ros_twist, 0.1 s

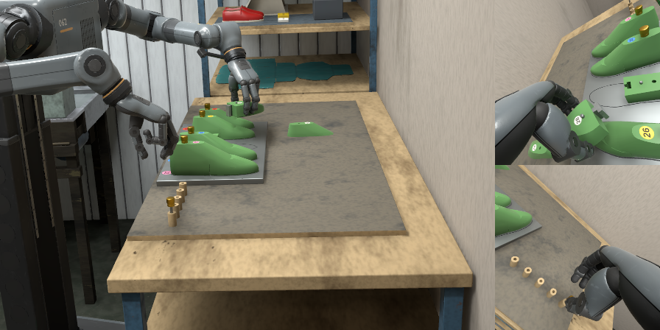R 471 -322 169, 0 0 -100, 94 35 0, 25, tips 16 26 124, 25 68 125, 6 68 124, -13 40 67. L 478 266 116, -2 1 -100, -76 65 2, 52, tips 17 -10 124, 27 -80 125, 6 -78 124, -13 -42 57. Base. Camera 1127 -1660 634, -30 90 -32, 95 30 -4

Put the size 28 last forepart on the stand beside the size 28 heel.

right_twist: {linear: {x: 0.000, y: 0.000, z: 0.000}, angular: {x: 0.00, y: 0.00, z: 0.00}}
right_gripper: {position: 0.026}
right_thumb: {thumb_x: 0.000, thumb_y: 0.000, thumb_z: 0.000}
right_index: {index_x: 0.000, index_y: 0.000, index_z: 0.000}
right_middle: {middle_x: 0.000, middle_y: 0.000, middle_z: 0.000}
right_ring: {ring_x: 0.000, ring_y: 0.000, ring_z: 0.000}
left_twist: {linear: {x: -0.008, y: -0.242, z: -0.017}, angular: {x: -0.01, y: 0.02, z: -1.33}}
left_gripper: {position: 0.038}
left_thumb: {thumb_x: 0.000, thumb_y: 0.000, thumb_z: 0.000}
left_index: {index_x: 0.000, index_y: 0.000, index_z: 0.000}
left_middle: {middle_x: 0.000, middle_y: 0.000, middle_z: 0.000}
left_ring: {ring_x: 0.000, ring_y: 0.000, ring_z: 0.000}
cmd_vel: {linear: {x: 0.000, y: 0.000}, angular: {z: 0.00}}
